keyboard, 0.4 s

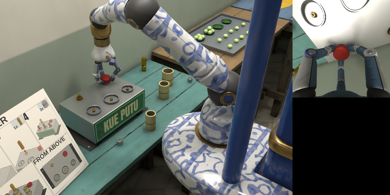R -168 693 1125, 0 100 -1, -100 0 3, 36, tips 0 -27 146, 24 12 145, -22 12 146. Base. Camera 1573, 0 57 82, 100 0 0

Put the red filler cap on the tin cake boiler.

> f1 e45 x15 index -1 -1 0
